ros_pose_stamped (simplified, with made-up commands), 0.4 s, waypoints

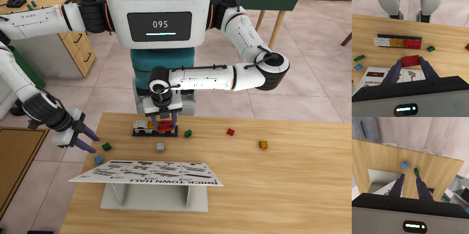R 399 -295 109, 1 19 -98, -100 7 0, 41. L 344 -4 141, 0 1 -100, -14 99 1, 62. Base. Camera 706 16 741, -56 4 -83, 6 100 1
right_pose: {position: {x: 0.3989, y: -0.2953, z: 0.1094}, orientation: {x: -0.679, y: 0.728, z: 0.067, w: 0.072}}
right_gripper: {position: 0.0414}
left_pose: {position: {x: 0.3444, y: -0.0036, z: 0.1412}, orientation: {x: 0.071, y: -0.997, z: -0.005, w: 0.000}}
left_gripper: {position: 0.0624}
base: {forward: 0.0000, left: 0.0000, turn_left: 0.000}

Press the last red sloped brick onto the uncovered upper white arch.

right_pose: {position: {x: 0.3990, y: -0.2954, z: 0.1096}, orientation: {x: -0.679, y: 0.728, z: 0.067, w: 0.072}}
left_pose: {position: {x: 0.3003, y: -0.0875, z: 0.1321}, orientation: {x: -0.006, y: -1.000, z: 0.001, w: -0.001}}
left_gripper: {position: 0.0524}
